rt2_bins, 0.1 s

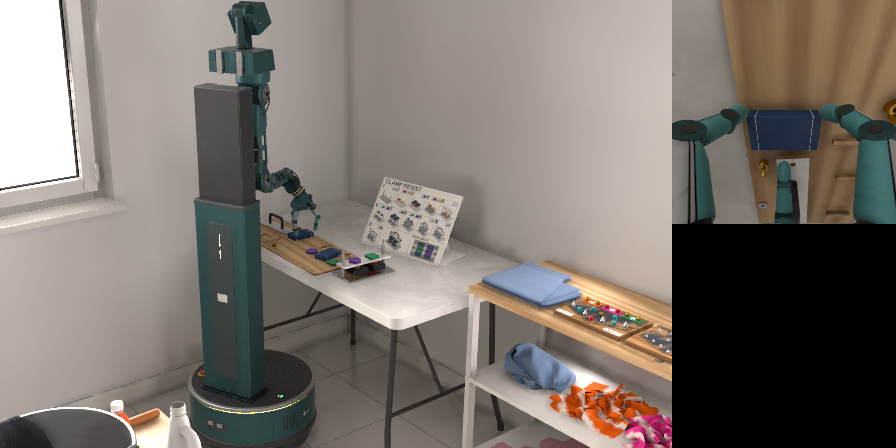R 381 -21 54, 0 0 -100, -56 83 0, 96, tips 0 -56 152, 49 28 152, -49 28 152. Base. Camera -2678 -1930 1288, 82 47 -32, 49 -87 0

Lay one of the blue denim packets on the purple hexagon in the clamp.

0 128 128 123 128 128 128 89 128 128 128 128 128 128 128 128 128 128 128 128
